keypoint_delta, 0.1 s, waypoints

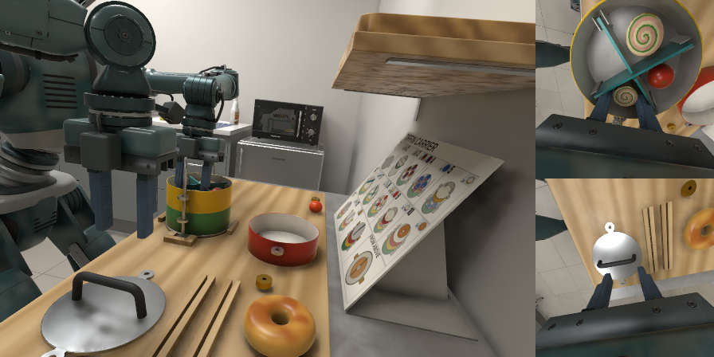R -159 165 336, 1 100 0, 99 -1 -17, 44. L -139 207 591, -3 99 -16, 98 0 -18, 42. Base. Camera 1127, 3 26 97, 99 -11 0

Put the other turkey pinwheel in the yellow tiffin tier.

R501499501499500499499500498 L499500500507500499498501501 B500500500
